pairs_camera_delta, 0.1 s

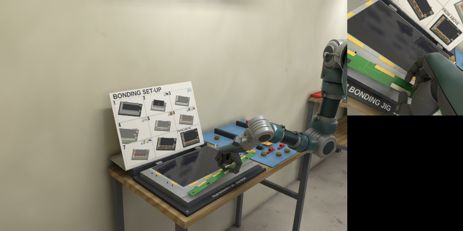R 200 209 1058, -4 96 29, -66 -24 71, 10, tips 17 29 107, 18 64 109, 6 43 68, -10 42 60, -22 40 54. Base. Camera 565, 1 -95 -30

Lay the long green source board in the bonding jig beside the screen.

position x=-1 y=+4 z=+2 rotation rx=-0.4 ry=-0.1 rz=+2.1 grip=-10 thumb thumb_x=+0 thumb_y=+3 thumb_z=-2 index index_x=+1 index_y=-5 index_z=-2 middle middle_x=+0 middle_y=+0 middle_z=+0 little little_x=+0 little_y=+0 little_z=+0 | base forward=+0 left=+0 turn_left=+0.0
